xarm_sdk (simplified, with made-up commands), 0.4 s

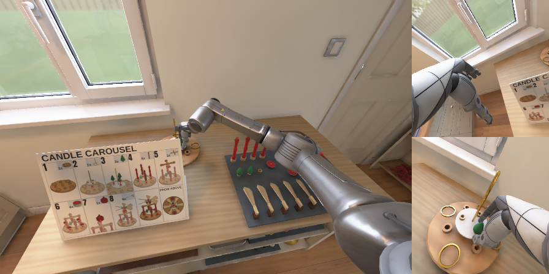R 717 12 857, -2 26 -97, 99 16 2, 22, tips 14 24 134, 17 76 136, 7 49 72, -11 45 64. L 455 482 1227, 0 -1 -100, -97 -26 0, 104, tips 9 10 133, 25 -112 135, 6 -113 135, -11 -113 131. Base. Camera 138 -12 1389, 74 -12 -66, -16 -99 0
right.set_servo_cartesian([716.5, 12.1, 857.4, 178.7, -14.9, 99.8])
right.set_gripper_position(182)
right.move_thumb(14.2, 23.9, 134.1)
right.move_index(16.8, 75.8, 136.0)
right.move_middle(7.2, 48.7, 71.9)
right.move_ring(-10.6, 45.1, 64.3)
left.set_servo_cartesian([455.0, 481.7, 1226.5, 180.0, -0.4, -74.9])
left.set_gripper_position(850)
left.move_thumb(8.8, 10.0, 133.1)
left.move_index(24.9, -112.4, 134.9)
left.move_middle(6.5, -112.6, 135.3)
left.move_ring(-11.3, -113.2, 131.3)
base.move(0.0, 0.0, 0.0)

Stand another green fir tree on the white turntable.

right.set_servo_cartesian([716.4, 12.1, 860.3, 178.7, -14.9, 99.8])
right.set_gripper_position(171)
right.move_thumb(14.2, 24.9, 134.1)
right.move_index(16.8, 76.6, 136.0)
right.move_middle(6.2, 47.4, 78.9)
right.move_ring(-10.6, 44.1, 70.3)
left.set_servo_cartesian([454.9, 481.5, 1226.7, 180.0, -0.4, -74.9])
base.move(-0.2, -0.1, 0.0)
